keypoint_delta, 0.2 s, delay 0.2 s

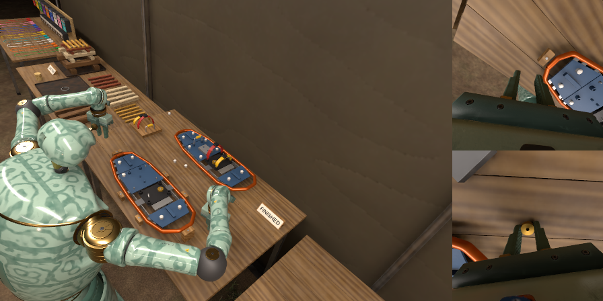R 71 992 707, 0 100 0, 85 0 -53, 24. L -502 877 1127, -1 100 0, 93 1 -36, 29. Base. Camera 1829, 8 62 78, 99 -12 0

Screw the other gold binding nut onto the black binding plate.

R477449511518500483480500515 L500500500 B500500500
